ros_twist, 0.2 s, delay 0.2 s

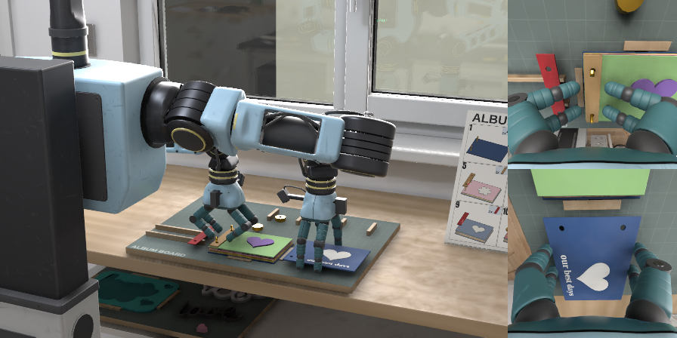R 363 -350 833, 0 0 -100, 100 0 0, 107, tips 19 -62 132, 19 62 132, -19 62 132, -19 -61 132. L 361 -135 826, 0 0 -100, 1 -100 0, 27, tips 19 21 109, 19 -22 109, -19 -22 109, -19 21 109. Base. Camera -1130 -885 1513, 87 40 -30, 41 -91 -1

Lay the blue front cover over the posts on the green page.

right_twist: {linear: {x: -0.003, y: 0.041, z: 0.093}, angular: {x: 0.00, y: 0.00, z: 0.00}}
right_gripper: {position: 0.093}
right_thumb: {thumb_x: 0.000, thumb_y: 0.000, thumb_z: 0.000}
right_index: {index_x: 0.000, index_y: 0.000, index_z: 0.000}
right_middle: {middle_x: 0.000, middle_y: 0.000, middle_z: 0.000}
right_ring: {ring_x: 0.000, ring_y: 0.000, ring_z: 0.000}
left_twist: {linear: {x: 0.000, y: 0.013, z: 0.118}, angular: {x: 0.00, y: 0.00, z: 0.00}}
left_gripper: {position: 0.027}
left_thumb: {thumb_x: 0.000, thumb_y: 0.000, thumb_z: 0.000}
left_index: {index_x: 0.000, index_y: 0.000, index_z: 0.000}
left_middle: {middle_x: 0.000, middle_y: 0.000, middle_z: 0.000}
left_ring: {ring_x: 0.000, ring_y: 0.000, ring_z: 0.000}
cmd_vel: {linear: {x: 0.000, y: 0.000}, angular: {z: 0.00}}
